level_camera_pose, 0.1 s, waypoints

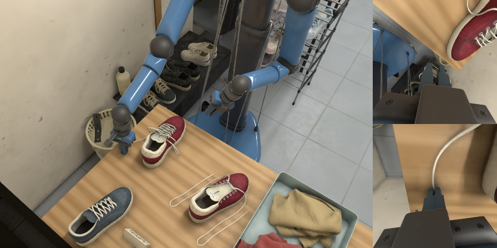R -252 1225 741, -6 99 -15, 93 0 -37, 2. L 123 1118 879, -47 88 7, -88 -47 1, 13. Base. Camera 2039, 1 81 59, 100 -2 0
R437806435494599485593500463002 L531780470453588507412453501013 B500500500

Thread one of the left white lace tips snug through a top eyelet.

R437805435494599485593500463000
